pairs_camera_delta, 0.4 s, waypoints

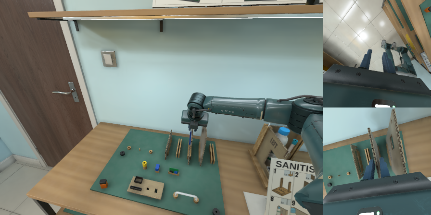R 154 103 692, 10 58 81, 97 12 -20, 16. L -433 201 141, 0 87 50, 91 -20 35, 31. Base. Head -24 30. Camera 621, 0 -87 -50

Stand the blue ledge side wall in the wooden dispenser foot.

R: position x=+0 y=+0 z=+0 rotation rx=-0.4 ry=-0.6 rz=-0.1 grip=-4 | L: position x=+0 y=+0 z=+0 rotation rx=+0.1 ry=+0.2 rz=-0.2 | base forward=+0 left=+0 turn_left=+0.0 | head pan=+0.1 tilt=+0.2
